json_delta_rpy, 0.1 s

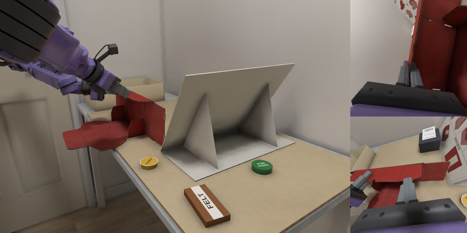R 456 -112 951, 75 30 -59, 23 -96 -19, 0. L 508 85 919, 91 -37 -16, -17 0 -99, 7. Base. Camera 220 -837 1112, 48 82 -31, 86 -51 -2

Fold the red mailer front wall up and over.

{"right": {"position": {"x": 9.0, "y": -0.4, "z": -0.4}, "rotation": {"roll": 1.2, "pitch": -0.5, "yaw": 1.5}}, "left": {"grip": 0.00}}
